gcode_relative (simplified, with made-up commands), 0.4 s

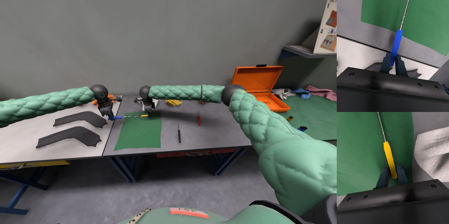R 758 84 816, 0 0 -100, 100 0 0, 23. L 698 331 872, 0 0 -100, -99 -11 0, 15. Base. Head -5 44. Camera 146 -3 1440, 71 -6 -70, -9 -100 0

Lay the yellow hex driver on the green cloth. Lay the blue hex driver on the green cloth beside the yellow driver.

T1 G91 G1 X0.0 Y0.0 Z0.0 A-0.1 B0.1 C0.0 S29.8
T2 G91 G1 X9.8 Y2.1 Z0.0 A-0.3 B-0.3 C-5.1 S0.0
